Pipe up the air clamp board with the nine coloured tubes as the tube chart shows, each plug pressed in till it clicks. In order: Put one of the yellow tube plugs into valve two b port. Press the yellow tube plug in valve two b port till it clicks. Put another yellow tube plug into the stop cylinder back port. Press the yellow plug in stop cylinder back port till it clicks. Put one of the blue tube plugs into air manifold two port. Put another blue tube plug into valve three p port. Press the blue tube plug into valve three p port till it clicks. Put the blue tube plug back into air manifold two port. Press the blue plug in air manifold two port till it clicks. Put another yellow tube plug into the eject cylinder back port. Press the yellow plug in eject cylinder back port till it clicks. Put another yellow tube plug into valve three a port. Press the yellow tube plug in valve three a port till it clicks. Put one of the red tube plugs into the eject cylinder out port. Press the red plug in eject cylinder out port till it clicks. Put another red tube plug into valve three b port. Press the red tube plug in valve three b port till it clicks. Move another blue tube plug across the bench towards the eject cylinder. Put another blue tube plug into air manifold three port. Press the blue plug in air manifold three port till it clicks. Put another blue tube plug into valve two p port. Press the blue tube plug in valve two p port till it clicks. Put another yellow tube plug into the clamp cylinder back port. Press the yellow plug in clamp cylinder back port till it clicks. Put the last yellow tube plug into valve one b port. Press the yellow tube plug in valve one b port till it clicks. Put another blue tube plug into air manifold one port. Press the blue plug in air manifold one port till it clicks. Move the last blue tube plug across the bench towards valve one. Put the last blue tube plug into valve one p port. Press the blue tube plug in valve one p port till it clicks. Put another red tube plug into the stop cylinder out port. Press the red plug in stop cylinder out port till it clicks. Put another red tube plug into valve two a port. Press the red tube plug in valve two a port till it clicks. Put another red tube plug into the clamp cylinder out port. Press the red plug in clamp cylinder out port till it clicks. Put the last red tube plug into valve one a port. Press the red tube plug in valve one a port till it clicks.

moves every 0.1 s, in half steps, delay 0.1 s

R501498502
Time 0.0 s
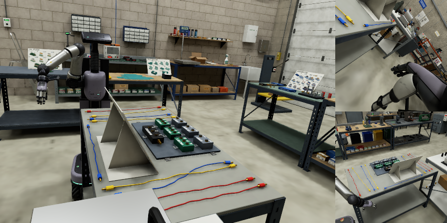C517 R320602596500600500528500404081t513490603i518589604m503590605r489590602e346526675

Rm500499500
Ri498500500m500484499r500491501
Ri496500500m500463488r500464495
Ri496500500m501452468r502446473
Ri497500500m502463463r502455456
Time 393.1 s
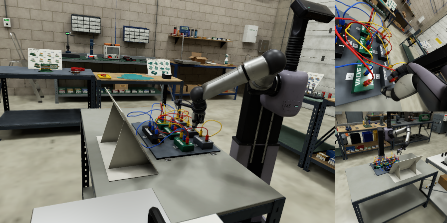C517 R541590503499600501538500592012t513522604i513556605m505537562r492534555e597510464

R496374505481500456500
R497398504489500470500
R501426502
R503450501
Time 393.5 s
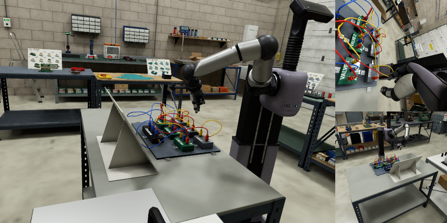C517 R541569503522597491538500592012t513522604i513556605m505537562r492534555e592497473

R502470499
R502484499
hold
hold
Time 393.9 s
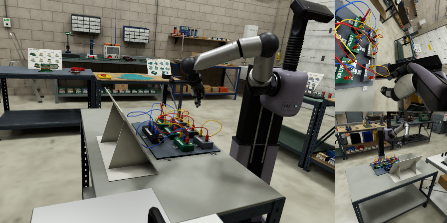C517 R541564503524597490538500592012t513522604i513556605m505537562r492534555e593495475

hold
hold
hold
hold
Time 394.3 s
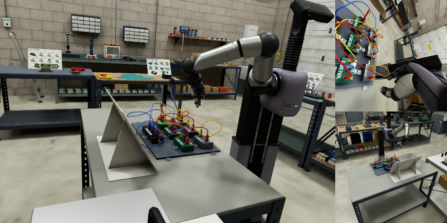C517 R541564503524597490538500592012t513522604i513556605m505537562r492534555e593495475

hold
hold
hold
hold
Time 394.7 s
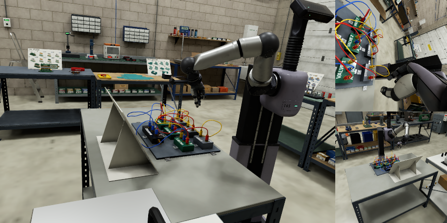C517 R541564503524597490538500592012t513522604i513556605m505537562r492534555e593495475

done
